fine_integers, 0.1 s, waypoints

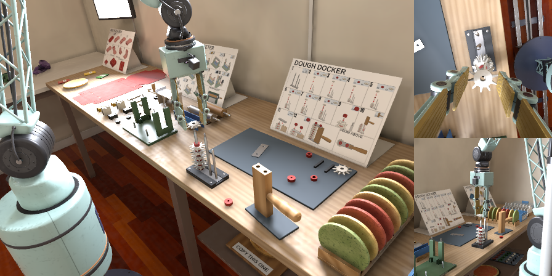R 489 -234 213, 0 0 -100, -95 31 0, 54. Camera -23 -1017 672, 50 71 -50, 76 -63 -13
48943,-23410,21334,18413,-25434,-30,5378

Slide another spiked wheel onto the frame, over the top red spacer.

48949,-23301,20927,18415,-25433,-14,4481
